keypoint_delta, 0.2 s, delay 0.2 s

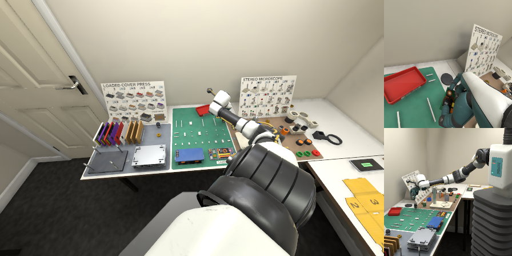R 198 609 682, -15 98 14, 71 1 70, 25, tips 16 19 107, 16 74 108, 6 45 63, -10 43 56, -22 41 51. Base. Head -47 49. Camera 1504, 0 76 65, 100 0 0

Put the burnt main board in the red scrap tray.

R498499500512501510490500489t500507498i500494498m500500500r500499500l500500500 B523421575
